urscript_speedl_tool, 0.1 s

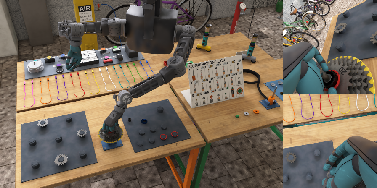R -407 922 1298, -36 58 -73, 25 81 52, 13, tips 15 33 124, 24 61 125, 6 61 125, -10 40 66. L -159 1199 1063, -2 100 -6, 66 6 75, 23, tips 16 -20 107, 17 -72 108, 6 -45 65, -10 -42 58. Base. Camera 1303, 1 65 76, 100 -2 0

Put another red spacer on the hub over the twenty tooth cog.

speedl(in_tool([0.000, 0.000, 0.000, 0.00, 0.00, 0.00]), a=5) # right
rq_move(219) # right
set_thumb([0.000, 0.000, 0.000]) # right
set_index([0.000, 0.000, 0.000]) # right
set_middle([0.000, 0.000, 0.000]) # right
set_ring([0.000, 0.000, 0.000]) # right
speedl(in_tool([0.000, 0.000, 0.000, 0.00, 0.00, 0.00]), a=5) # left
rq_move(175) # left
set_thumb([0.010, 0.012, 0.011]) # left
set_index([-0.002, -0.022, 0.001]) # left
set_middle([0.000, 0.000, 0.000]) # left
set_ring([0.000, 0.000, 0.000]) # left
set_base([0.000, 0.000, 0.00])
